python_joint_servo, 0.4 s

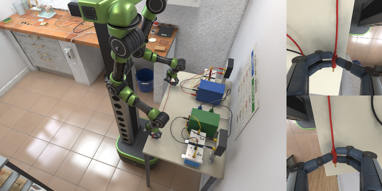R joints 15 -26 104 -10 -112 -17, 221 -274 28, 8 0 -100, 100 1 8, 5, tips 0 -11 126, 12 11 130, -12 11 130. L joints 9 -27 104 -7 -113 -11, 213 253 25, 7 0 -100, -100 2 -7, 5, tips 0 11 126, 12 -11 130, -12 -11 130. Torso joints 836. Base. Camera 418 -863 1180, -26 60 -76, 94 35 -4
right.servo_j([0.265, -0.448, 1.814, -0.172, -1.955, -0.288])
right.gripper.move(0.005)
right.move_thumb(0.000, -0.011, 0.126)
right.move_index(0.012, 0.011, 0.130)
right.move_middle(-0.012, 0.011, 0.130)
left.servo_j([0.164, -0.468, 1.814, -0.116, -1.965, -0.192])
left.gripper.move(0.005)
left.move_thumb(0.000, 0.011, 0.126)
left.move_index(0.012, -0.011, 0.130)
left.move_middle(-0.012, -0.011, 0.130)
torso.move(0.836)
base.move(0.000, 0.000, 0.000)

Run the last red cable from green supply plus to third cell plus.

right.servo_j([0.144, -0.550, 2.137, 0.024, -1.919, -0.015])
right.gripper.move(0.000)
right.move_thumb(0.000, 0.002, 0.118)
right.move_index(0.012, -0.001, 0.123)
right.move_middle(-0.012, 0.000, 0.123)
left.servo_j([-0.002, -0.646, 2.038, -0.142, -1.917, -0.306])
left.gripper.move(0.000)
left.move_thumb(0.000, -0.001, 0.119)
left.move_index(0.012, 0.001, 0.122)
left.move_middle(-0.012, 0.001, 0.122)
